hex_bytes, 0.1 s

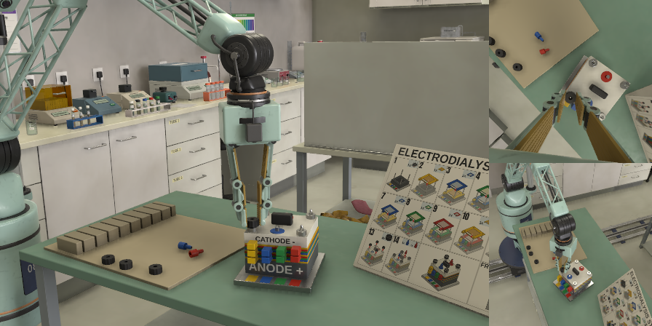R 5 399 1187, 0 100 0, 99 0 16, 26. Base. Camera 1397, -1 23 97, 100 3 0

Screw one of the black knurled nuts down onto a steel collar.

8008008007FC7FE9E1DE2800800800
